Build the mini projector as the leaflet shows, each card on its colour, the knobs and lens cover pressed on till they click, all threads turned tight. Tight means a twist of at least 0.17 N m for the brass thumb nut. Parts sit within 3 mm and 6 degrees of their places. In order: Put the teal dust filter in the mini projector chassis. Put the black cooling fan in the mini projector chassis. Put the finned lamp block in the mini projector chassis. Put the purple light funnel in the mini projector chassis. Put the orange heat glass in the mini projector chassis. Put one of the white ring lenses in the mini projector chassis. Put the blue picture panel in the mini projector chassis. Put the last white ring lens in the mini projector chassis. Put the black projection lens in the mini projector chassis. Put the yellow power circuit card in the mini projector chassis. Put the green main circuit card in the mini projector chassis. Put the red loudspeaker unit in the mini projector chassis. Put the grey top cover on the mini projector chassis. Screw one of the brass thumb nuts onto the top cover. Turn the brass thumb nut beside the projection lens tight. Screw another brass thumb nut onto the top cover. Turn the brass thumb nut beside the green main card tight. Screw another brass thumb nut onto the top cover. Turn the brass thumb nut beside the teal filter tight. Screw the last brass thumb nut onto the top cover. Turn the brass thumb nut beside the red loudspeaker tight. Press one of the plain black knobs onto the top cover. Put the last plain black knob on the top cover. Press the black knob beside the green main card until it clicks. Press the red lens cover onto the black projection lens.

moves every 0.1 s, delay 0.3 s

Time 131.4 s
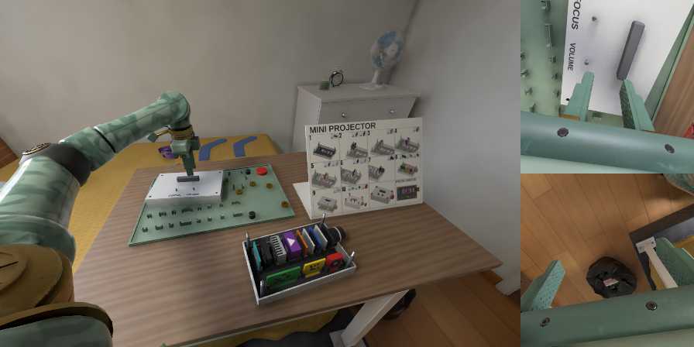C535 R630577221500600500400500503110e615543154 L437593388500600500491500600033e404548325 E536535

hold
hold
L501508500500501500500
L501518499
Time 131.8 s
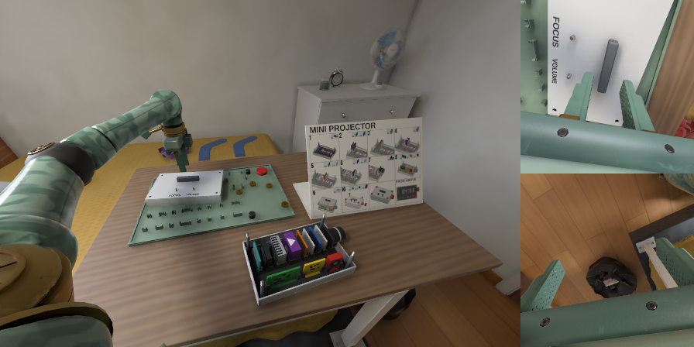C535 R630577221500600500400500503110e615543154 L431593392500600500491500600033e405548326 E536535

L500525499
L500525499
L500521500
L500516500
